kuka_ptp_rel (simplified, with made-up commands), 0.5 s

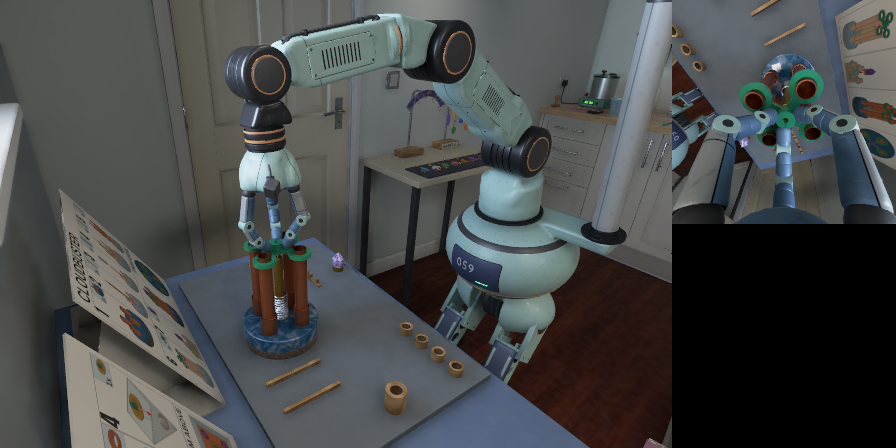R joints 2 41 51 3 82 52, 618 -12 202, -4 6 -100, 57 -82 -7, 17, tips 0 -17 146, 18 11 146, -10 5 145. Torso joints 273. Base. Camera 896 515 509, -54 -72 -43, -80 60 1

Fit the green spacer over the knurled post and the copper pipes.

PTP_REL {A1 -0.01, A2 0.23, A3 1.46, A4 0.01, A5 -1.68, A6 -0.10}
GRIP(1.7)
